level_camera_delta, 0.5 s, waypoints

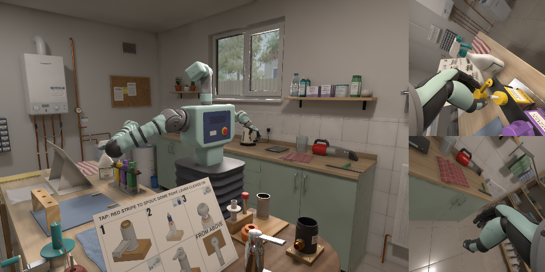R 380 341 1819, 0 100 0, 100 0 -1, 40, tips 12 13 104, 18 66 105, 3 66 105. L -534 365 1458, -15 97 -20, 80 0 -60, 18, tips 13 -25 104, 18 -54 105, 3 -56 105. Base. Camera 571, 0 17 99, 100 1 0

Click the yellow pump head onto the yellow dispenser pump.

R500500499500500500501t500500500i500500500m500500500 L502501500500500500485t502484494i498512496m501507497 B500500500
